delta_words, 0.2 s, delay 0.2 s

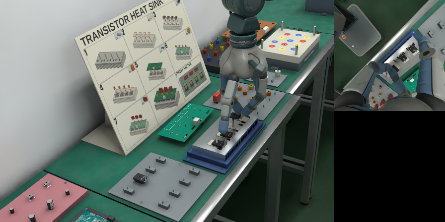R 143 567 936, 1 100 -6, -84 4 54, 0, tips 0 -7 157, 102 0 153, 0 9 157, -102 0 154. Camera 659, -3 51 86, 100 6 0

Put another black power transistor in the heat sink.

R down 13 near 1 tipleft 1t500504498i500500500m500493497r500500500
